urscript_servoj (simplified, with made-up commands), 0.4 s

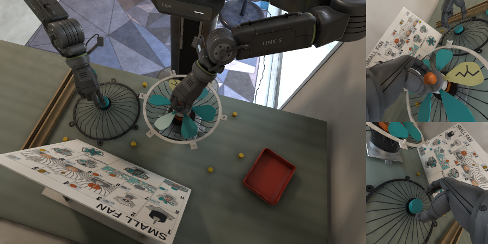R joints 106 65 -114 122 74 -44 28, 480 -192 101, 0 0 -100, 81 58 0, 55, tips 12 5 104, 20 73 106, 5 73 105, -8 34 56, -18 33 50. L joints 118 46 -115 124 78 -49 46, 463 85 160, -2 1 -100, -79 62 2, 23, tips 12 -23 104, 20 -59 105, 5 -57 105, -8 -34 52, -18 -33 47. Torso joints 645. Base. Camera 793 144 732, -42 -7 -90, -25 97 4
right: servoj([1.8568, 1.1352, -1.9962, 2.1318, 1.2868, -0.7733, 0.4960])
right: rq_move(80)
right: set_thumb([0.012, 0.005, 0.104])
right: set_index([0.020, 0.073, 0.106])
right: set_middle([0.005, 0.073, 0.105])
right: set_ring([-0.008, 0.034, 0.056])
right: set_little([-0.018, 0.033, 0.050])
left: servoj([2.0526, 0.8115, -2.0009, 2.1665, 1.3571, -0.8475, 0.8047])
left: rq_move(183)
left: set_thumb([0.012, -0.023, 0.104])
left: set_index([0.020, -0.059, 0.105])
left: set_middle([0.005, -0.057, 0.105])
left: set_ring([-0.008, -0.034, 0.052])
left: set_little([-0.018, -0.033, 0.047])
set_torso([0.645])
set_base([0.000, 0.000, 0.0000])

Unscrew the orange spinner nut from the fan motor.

right: servoj([1.8553, 1.1367, -1.9973, 2.1311, 1.2859, -0.7708, 0.4946])
right: set_middle([0.005, 0.074, 0.105])
right: set_little([-0.017, 0.033, 0.050])
left: servoj([2.2029, 0.4093, -2.1113, 2.1326, 1.3585, -1.3725, 2.1296])
left: rq_move(229)
left: set_thumb([0.014, -0.037, 0.100])
left: set_index([0.019, -0.053, 0.104])
left: set_middle([0.005, -0.049, 0.102])
left: set_ring([-0.009, -0.034, 0.049])
left: set_little([-0.017, -0.033, 0.045])
set_base([0.000, 0.000, 0.0002])
